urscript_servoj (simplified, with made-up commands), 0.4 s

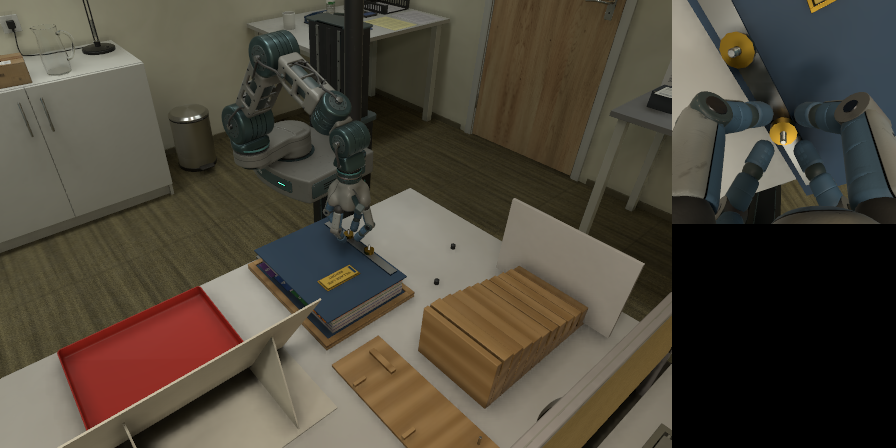R joints -9 -81 27 98 0 55 166, 223 431 840, 0 0 -100, 24 -97 0, 35, tips 0 -27 157, 26 0 157, 0 27 157, -27 0 157. Torso joints 507. Base. Camera 929 1134 1597, -55 -59 -59, -72 69 -1
servoj([-0.1606, -1.4168, 0.4657, 1.7168, 0.0055, 0.9627, 2.8985])
rq_move(199)
set_thumb([0.000, -0.027, 0.157])
set_index([0.026, 0.000, 0.157])
set_middle([0.000, 0.027, 0.157])
set_ring([-0.027, 0.000, 0.157])
set_torso([0.507])
set_base([0.000, 0.000, 0.0000])

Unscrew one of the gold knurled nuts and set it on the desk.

servoj([-0.1614, -1.4163, 0.4652, 1.7177, 0.0050, 0.9615, 2.9096])
rq_move(209)
set_thumb([0.000, -0.021, 0.157])
set_index([0.021, 0.000, 0.157])
set_middle([0.000, 0.022, 0.157])
set_ring([-0.021, 0.000, 0.157])
set_base([0.000, 0.000, -0.0002])
